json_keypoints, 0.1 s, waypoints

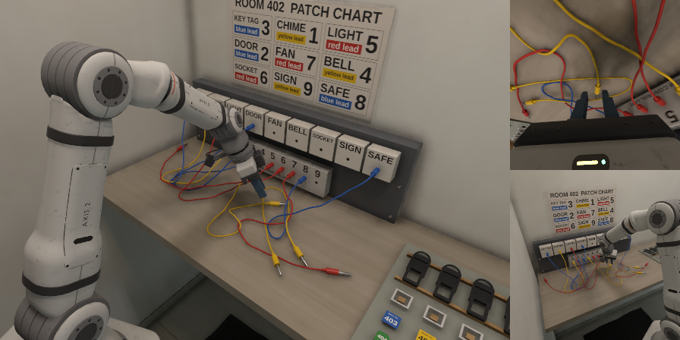R 552 -211 64, 16 -39 -91, 92 38 0, 26. Camera -184 -403 608, 81 23 -53, 29 -96 2
{"arm": {"points": [532.3, -163.6, 172.4, 530.8, -219.2, 63.6, 573.0, -201.9, 63.7]}}

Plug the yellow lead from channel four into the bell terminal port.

{"arm": {"points": [544.1, -168.5, 172.1, 538.9, -224.1, 63.5, 582.4, -210.0, 63.7]}}
